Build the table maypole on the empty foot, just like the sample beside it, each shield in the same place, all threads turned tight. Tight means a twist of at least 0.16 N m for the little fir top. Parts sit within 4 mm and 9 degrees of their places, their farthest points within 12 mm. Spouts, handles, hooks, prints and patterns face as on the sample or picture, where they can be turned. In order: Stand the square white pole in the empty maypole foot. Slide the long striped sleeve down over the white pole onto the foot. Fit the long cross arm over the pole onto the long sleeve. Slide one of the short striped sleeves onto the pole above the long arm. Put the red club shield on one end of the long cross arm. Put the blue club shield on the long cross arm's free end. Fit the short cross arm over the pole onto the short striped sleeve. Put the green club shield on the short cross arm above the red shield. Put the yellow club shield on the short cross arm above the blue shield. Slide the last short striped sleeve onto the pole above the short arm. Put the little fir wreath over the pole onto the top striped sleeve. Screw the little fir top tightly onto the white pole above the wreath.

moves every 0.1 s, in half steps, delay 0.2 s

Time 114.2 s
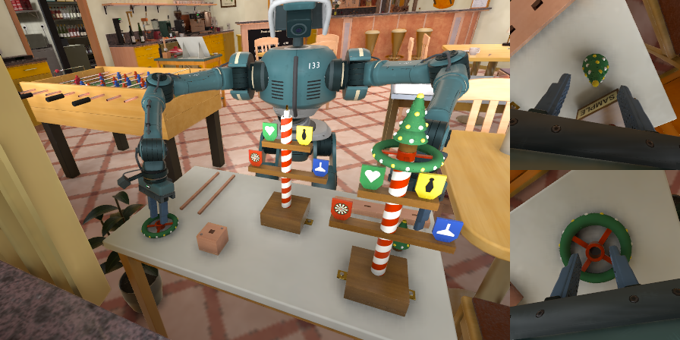C530 R422633410490598485422502562040e417554488 L584615380500600500533500406065e627541440

R498516498
hold
hold
R502500500500500500482
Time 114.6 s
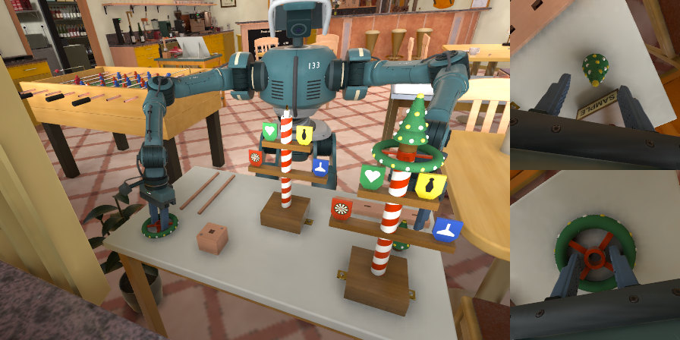C530 R421637410490598485422502562040e418556487 L584615380500600500533500406065e627541440

hold
hold
hold
hold
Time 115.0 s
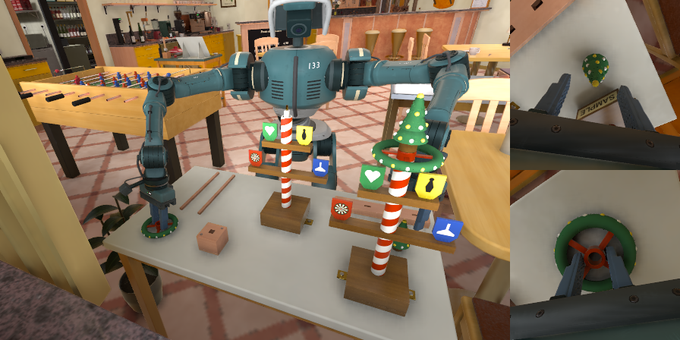C530 R422637410490598485422502562030e418556487 L584615380500600500533500406065e627541440

hold
R500482500
R500464500
R506448501
R514442502502502500500
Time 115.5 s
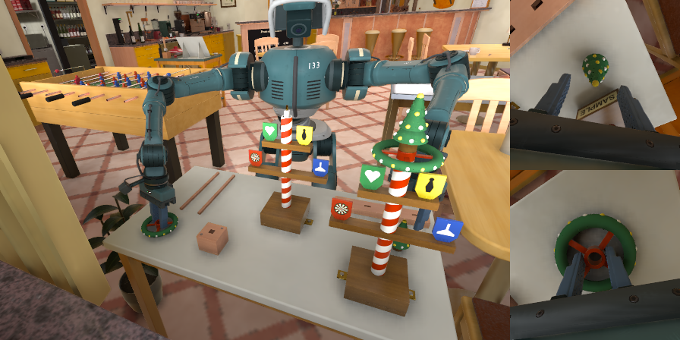C530 R422633410490598485422502562030e417554488 L584615380500600500533500406065e627541440

R537434503502506500500e502464500
R559428504500512500490
R573424507500514502500
R580424508500514500500
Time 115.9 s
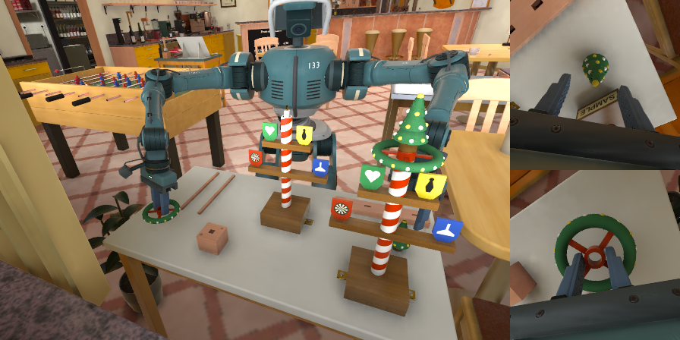C530 R429620411490598485424502565030e417547489 L584614380500600500533500406065e627541440

R580422508502512500500
R579420506502512500500e522458483
R577418506500510500500e526456481
R575418506500508500500e528454482
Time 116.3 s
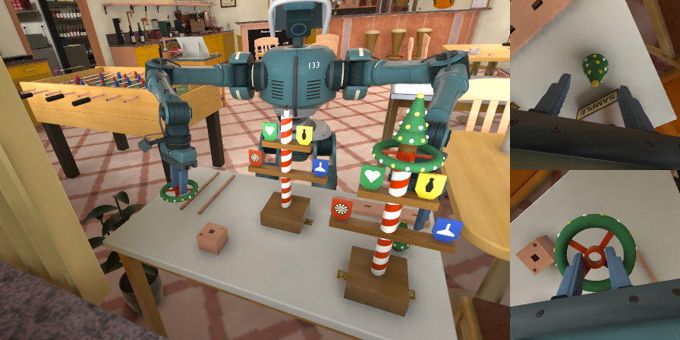C530 R446603412488598487431501572030e421539487 L584615380500600500533500406065e627541440

R575416506500506500500e530456482
R573416507502506500500e534456481
R573414507e538456481
R571412505500504498500e542454482
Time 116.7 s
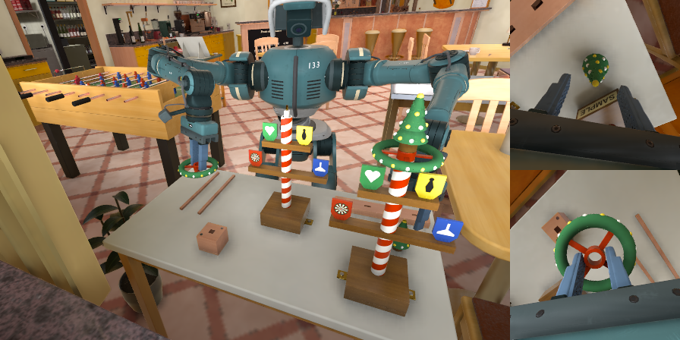C530 R462585414487598488435501576030e427530483 L584614380500600500533500406065e627541440

R571414505500504500500
R571414505500506500500
R575416504500506500500
R577418504500506500500
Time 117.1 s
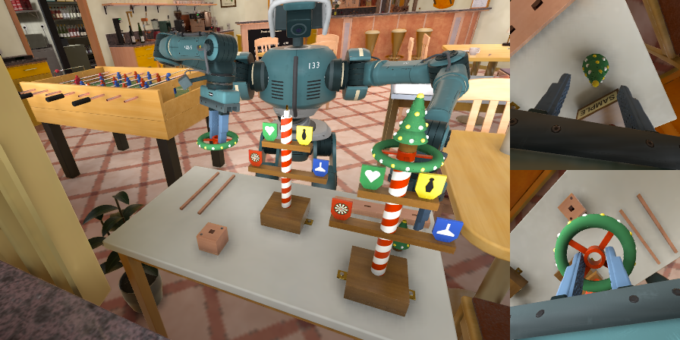C530 R477567415487599489437501578030e437520479 L584615380500600500533500406065e627541440

R581424504500508500500e568456483
R585430503500512500500e577458484
R591442500500518500500e586466481
R596456498500524500500e592476480
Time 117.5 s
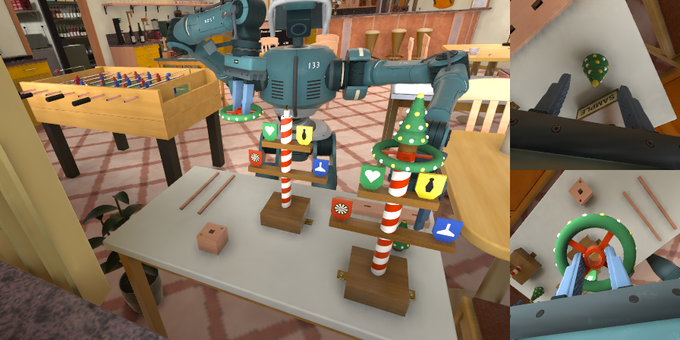C530 R494551416486599490442501582030e451512475 L584614380500600500533500406065e627541440

R596478498500528500500e590486480
R587494499500526500500e581494483
R556508499498518500500
R528514498498510498500
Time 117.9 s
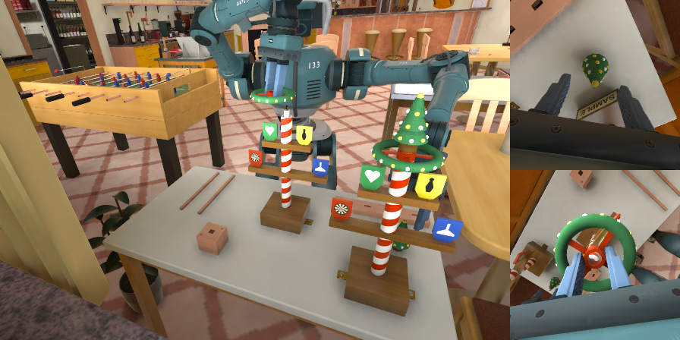C530 R514545416485599493458500591030e470508471 L584614380500600500533500406065e627541440

R510512499500504498500
hold
hold
hold
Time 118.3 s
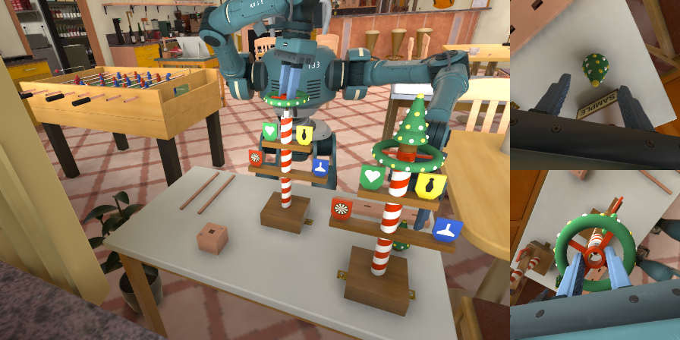C530 R518547416485599493463501593030e473509470 L584615380500600500533500406065e627541440

R498512498
R500522498
R500528500
R500526502
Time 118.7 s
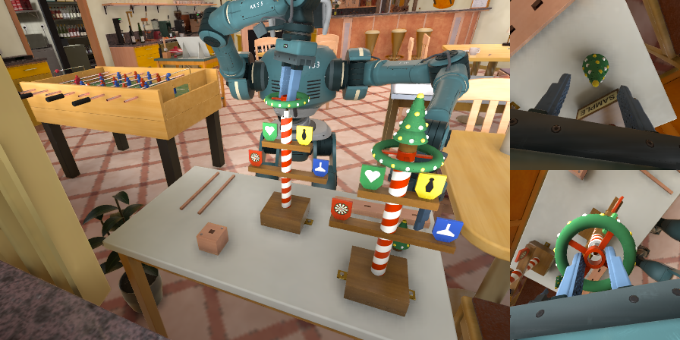C530 R518549416485599493463501593030e472510469 L584615380500600500533500406065e627541440

R500524500
R500520500
R500518500
R498516500
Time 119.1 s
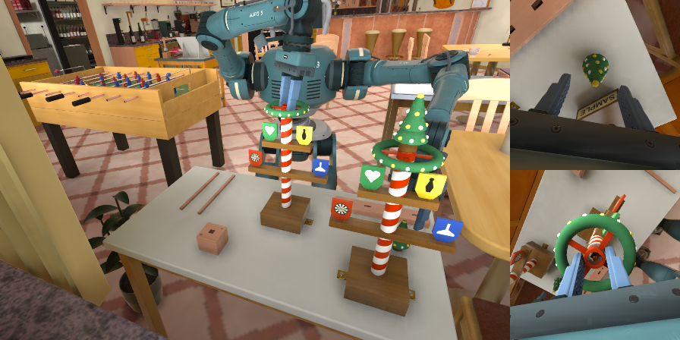C530 R518554416485599493463501593030e470512468 L584615380500600500533500406065e627541440

R498510500
R500504500
hold
hold
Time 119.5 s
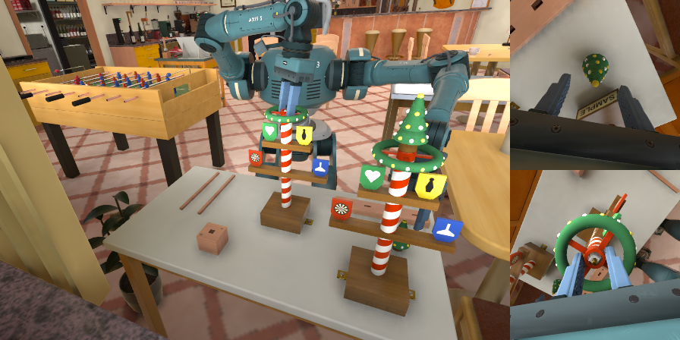C530 R517556416485599493463501593030e469512468 L584614380500600500533500406065e627541440

hold
R500500500500500500510 L500518500
L500538500
L500554500
L500558500
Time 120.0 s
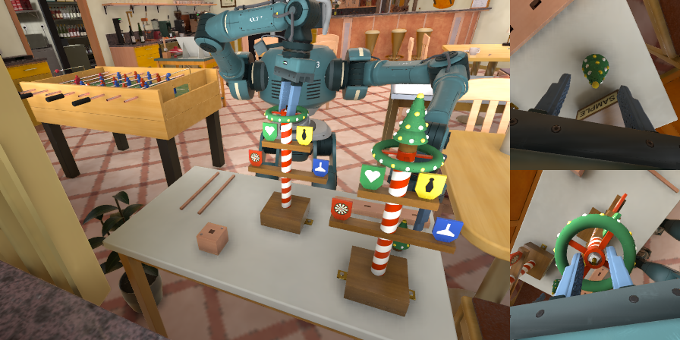C530 R517556416485599493463501593040e469513468 L584618381500600500533500406065e627543439

L500558500
L500554500
L500544500
L500536500
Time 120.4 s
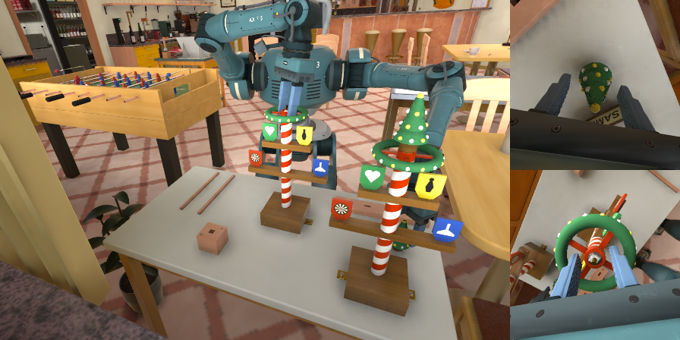C530 R517556416485599493463501593040e469512468 L584630380500600500533501406065e625549438

L500520500
L500508500
hold
L500500500500500500481
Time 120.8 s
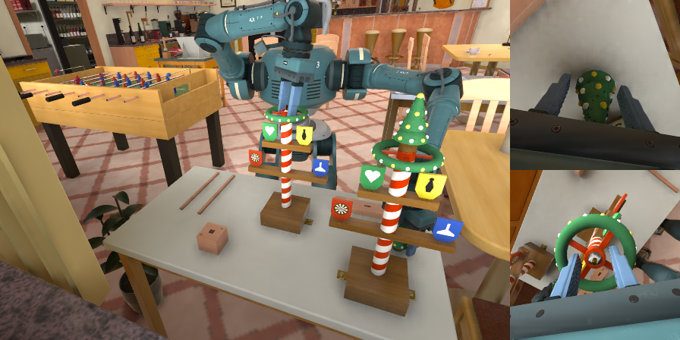C530 R517556416485599493463501593040e469512468 L584635380499600500533501406065e624551437

hold
hold
hold
hold
hold
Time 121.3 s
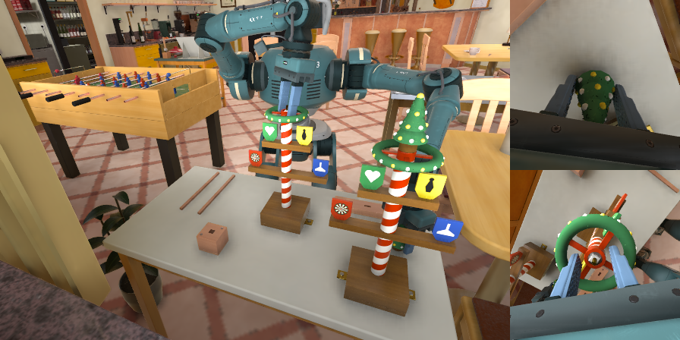C530 R517556416485599493463501593040e469512468 L584635380499600500533501406050e624552437

L500498500500500500495
hold
L500500500
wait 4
R502486502 L500484500
R504472503e509484511 L496466501
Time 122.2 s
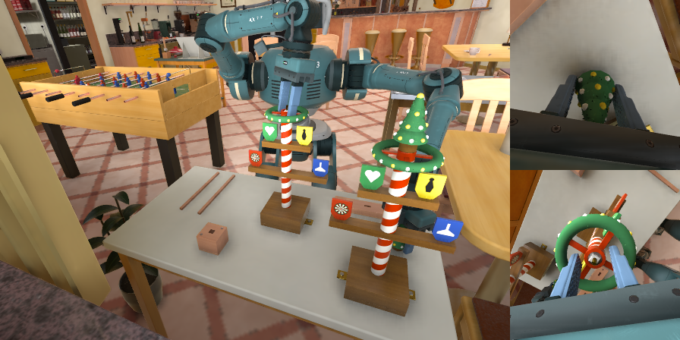C530 R517556416485599493463501593040e469512468 L584635380499600500533501406050e624551437

R497462508498496502500 L485446508498494500500e502462504
R482460514497492506500 L470432520500488500500
R453460526494486513500 L457418528500484500500
R428460536490482519500 L450412533500482500500
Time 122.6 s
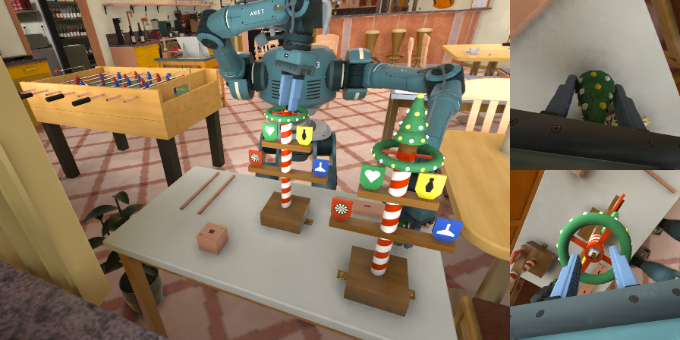C530 R517550417484598492461501592040e470509470 L582627382499600499536500407050e625545438

R413468544489478522500e426470550 L446410535500478498500
R407476546489478522500e419472561 L444410536502478500500
R403484545486478520500e423470575 L442410532502478500500
R403488543487476522500e422480579 L443410530500476500500
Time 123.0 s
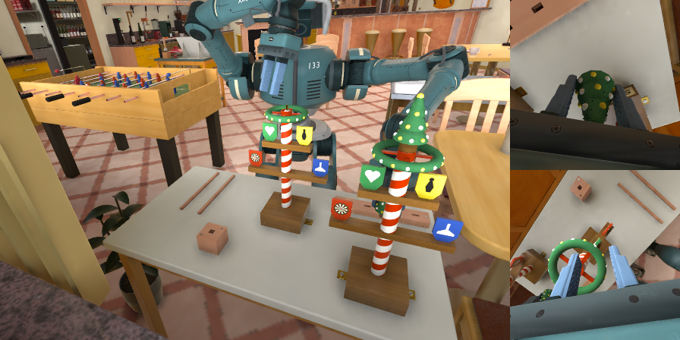C530 R502543425473594482448501585040e455503481 L572609389500600499549499413050e624534440

R403490543487476522500e417494575 L441408526500476500500
R403492543484476520500e415510574 L440408522500476500500
R406492540484478518500e417522575 L440408516502474500500
R414492537484478518500e425530572 L439406512500472500500
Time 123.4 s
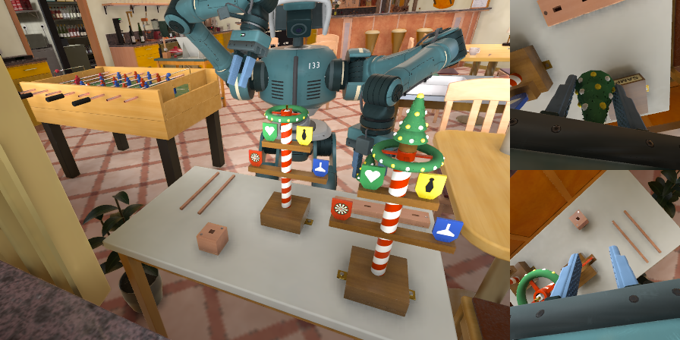C530 R481541434463587466434501575040e438501497 L560589395500600499563499422050e617524441

R437494526488484514500 L438408506500472500500
R460496517491490509500 L440410502500472500500
R481498507 L437410500500470500500
R494500503 L436410502500468500500
